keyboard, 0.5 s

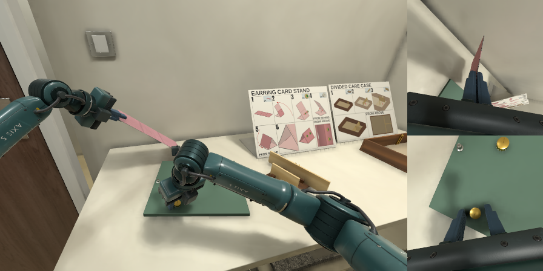R -76 393 368, -25 92 30, 79 1 61, 36. L -280 204 557, 33 56 76, 60 -75 29, 1. Base. Camera 420, 0 44 90, 100 0 0

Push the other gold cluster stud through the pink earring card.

R> x8 L> x1
